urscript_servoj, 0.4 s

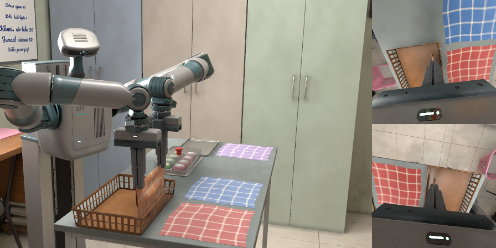R joints 119 43 -114 99 -70 82 -59, 612 -261 134, 1 2 -100, -94 -34 -2, 2. L joints 114 8 -101 96 -69 80 14, 543 -66 135, 2 -1 -100, 94 34 2, 2. Torso joints 557. Base. Camera 1389 -1148 569, -56 80 -21, 82 57 2
servoj([2.0782, 0.7435, -1.9934, 1.7363, -1.2180, 1.4290, -1.0240]) # right
rq_move(251) # right
servoj([1.9854, 0.1393, -1.7670, 1.6744, -1.1969, 1.3895, 0.2399]) # left
rq_move(251) # left
set_torso([0.557])
set_base([0.000, 0.000, 0.0000])

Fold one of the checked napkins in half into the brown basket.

servoj([2.0917, 0.8217, -2.0052, 1.8714, -1.2822, 1.3647, -0.9610]) # right
rq_move(248) # right
servoj([2.0054, 0.1119, -1.7868, 1.7705, -1.2539, 1.3480, 0.3568]) # left
rq_move(248) # left
set_base([0.000, 0.000, -0.0005])
